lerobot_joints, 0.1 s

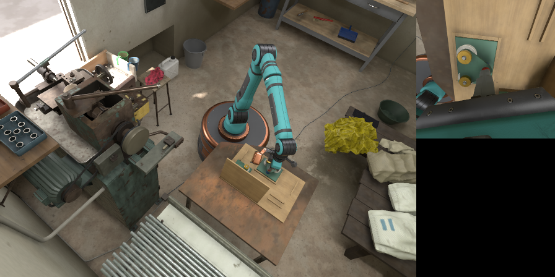R joints -45 1 107 0 72 116, 479 415 882, 0 0 -100, 95 32 0, 0. Base. Camera 1303 383 2077, -52 -25 -82, -58 80 13
{"j1.pos": -44.7, "j2.pos": 0.7, "j3.pos": 107.4, "j4.pos": 0.0, "j5.pos": 71.7, "j6.pos": 116.0, "grip.pos": 0, "forward.pos": 0.0, "left.pos": 0.0, "turn_left.pos": 0.0}

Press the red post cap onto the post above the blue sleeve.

{"j1.pos": -44.7, "j2.pos": 0.7, "j3.pos": 107.3, "j4.pos": 0.1, "j5.pos": 72.1, "j6.pos": 115.9, "grip.pos": 0, "forward.pos": 0.0, "left.pos": 0.0, "turn_left.pos": 0.0}
